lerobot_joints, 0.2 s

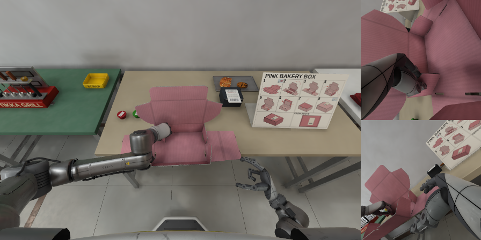R joints -18 57 -50 108 50 41 56, 363 -266 64, 37 92 -12, 92 -35 16, 95, tips 10 -5 133, 25 107 135, 7 107 135, -11 44 71. L joints 29 40 -72 110 -8 -55 23, 564 101 57, 50 28 -82, -51 86 -2, 0, tips 18 -45 133, 21 -58 135, 2 -55 134, -11 -47 60. Torso joints 819. Base. Head 0 52. Camera 127 -2 730, 62 0 -79, 0 -100 0
{"right_j1.pos": -17.6, "right_j2.pos": 56.6, "right_j3.pos": -50.0, "right_j4.pos": 107.5, "right_j5.pos": 49.9, "right_j6.pos": 41.2, "right_j7.pos": 56.4, "right_grip.pos": 92, "right_thumb_x.pos": 9.6, "right_thumb_y.pos": -4.5, "right_thumb_z.pos": 133.4, "right_index_x.pos": 25.1, "right_index_y.pos": 106.6, "right_index_z.pos": 135.5, "right_middle_x.pos": 6.7, "right_middle_y.pos": 107.0, "right_middle_z.pos": 135.1, "right_ring_x.pos": -10.8, "right_ring_y.pos": 43.9, "right_ring_z.pos": 71.2, "left_j1.pos": 29.0, "left_j2.pos": 39.7, "left_j3.pos": -72.0, "left_j4.pos": 110.1, "left_j5.pos": -8.3, "left_j6.pos": -55.0, "left_j7.pos": 22.7, "left_grip.pos": 0, "left_thumb_x.pos": 17.6, "left_thumb_y.pos": -44.6, "left_thumb_z.pos": 133.5, "left_index_x.pos": 21.1, "left_index_y.pos": -58.3, "left_index_z.pos": 135.2, "left_middle_x.pos": 2.1, "left_middle_y.pos": -55.4, "left_middle_z.pos": 133.6, "left_ring_x.pos": -10.7, "left_ring_y.pos": -46.9, "left_ring_z.pos": 60.3, "t1.pos": 818.5, "forward.pos": 0.0, "left.pos": 0.0, "turn_left.pos": 0.0, "pan.pos": 0.0, "tilt.pos": 51.9}

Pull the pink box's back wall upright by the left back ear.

{"right_j1.pos": -19.5, "right_j2.pos": 52.7, "right_j3.pos": -51.3, "right_j4.pos": 103.8, "right_j5.pos": 52.0, "right_j6.pos": 45.4, "right_j7.pos": 59.6, "right_grip.pos": 92, "right_thumb_x.pos": 9.5, "right_thumb_y.pos": -4.5, "right_thumb_z.pos": 133.4, "right_index_x.pos": 25.1, "right_index_y.pos": 106.7, "right_index_z.pos": 135.5, "right_middle_x.pos": 6.7, "right_middle_y.pos": 107.2, "right_middle_z.pos": 135.1, "right_ring_x.pos": -10.8, "right_ring_y.pos": 43.9, "right_ring_z.pos": 71.2, "left_j1.pos": 28.8, "left_j2.pos": 39.6, "left_j3.pos": -72.0, "left_j4.pos": 109.4, "left_j5.pos": -8.3, "left_j6.pos": -54.5, "left_j7.pos": 23.0, "left_grip.pos": 0, "left_thumb_x.pos": 16.6, "left_thumb_y.pos": -76.6, "left_thumb_z.pos": 117.5, "left_index_x.pos": 21.6, "left_index_y.pos": -41.2, "left_index_z.pos": 127.9, "left_middle_x.pos": 5.6, "left_middle_y.pos": -42.1, "left_middle_z.pos": 126.0, "left_ring_x.pos": -10.7, "left_ring_y.pos": -46.9, "left_ring_z.pos": 60.3, "t1.pos": 818.1, "forward.pos": 0.0, "left.pos": 0.1, "turn_left.pos": 0.0, "pan.pos": 0.0, "tilt.pos": 51.9}
